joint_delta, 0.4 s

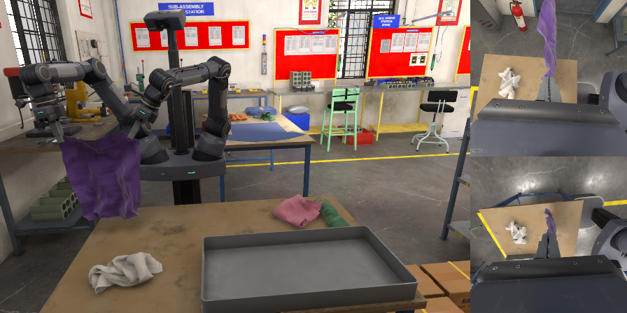R joints 8 23 -5 62 -8 93 76, 495 -365 400, 0 17 -99, -100 0 0, 2. L joints -25 39 12 68 4 66 -59, 493 -119 403, 0 -56 -83, -100 2 -1, 2. Torso joints 579. Base. Camera 1581 164 665, -95 7 -32, 9 100 -3

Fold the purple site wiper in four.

R493502497495487502504498 L504501501504506491504498 B500500500
